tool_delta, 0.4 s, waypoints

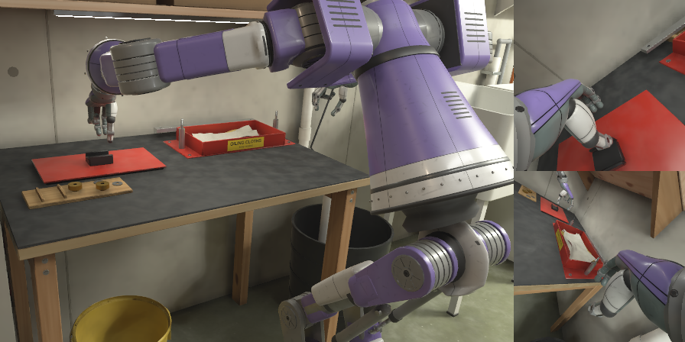R 250 325 1547, -26 97 3, -96 -26 11, 42, tips 15 18 124, 24 75 125, 7 75 125, -10 40 67. L -380 362 1223, -1 100 0, 55 0 -84, 55, tips 15 -12 124, 24 -82 125, 6 -82 125, -10 -40 66. Base. Camera 433, 2 34 94, 100 -7 0

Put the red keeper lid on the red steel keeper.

R501500500500500500499t500500500i500500500r500501500 L470542523500500502501t500500500i500500500m500499500r500500500 B500500500
